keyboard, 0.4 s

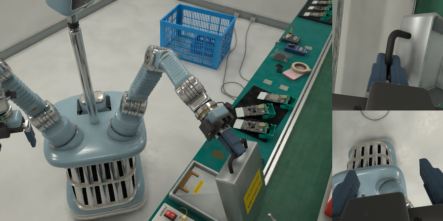R -464 723 596, 0 100 0, -98 0 -21, 94. L 200 616 489, 54 27 -79, -24 96 17, 10. Camera 894, 1 69 72, 100 -1 0

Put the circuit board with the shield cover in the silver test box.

L> d65 r4 s40 k4 l6 x10
